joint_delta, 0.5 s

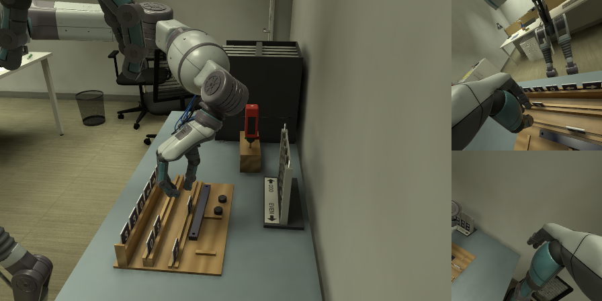R joints 16 124 23 119 102 -58 45, 605 -339 1339, 0 0 -100, 100 0 0, 119, tips 21 -14 152, 30 130 154, 6 130 155. L joints 107 28 -99 87 124 -78 -95, 636 1 944, 1 -2 -100, 83 55 0, 15, tips 21 -40 153, 30 -75 154, 5 -76 155. Torso joints 489. Base. Camera 808 -720 1433, -7 88 -47, 100 8 0

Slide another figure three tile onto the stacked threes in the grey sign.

R501500500499501500499500t500500500 L495451481512474419377501i500499500m500499500 B500500500
